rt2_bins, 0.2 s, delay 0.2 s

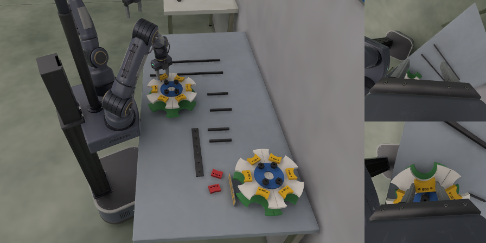R 390 62 975, 0 0 -100, 99 12 0, 50. L 365 388 1222, 0 0 -100, 92 39 0, 81. Base. Camera -81 -1185 2036, 29 61 -74, 90 -44 -1

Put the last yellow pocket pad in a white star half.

0 128 127 128 128 128 128 167 128 128 128 128 128 128 67 128 128 128
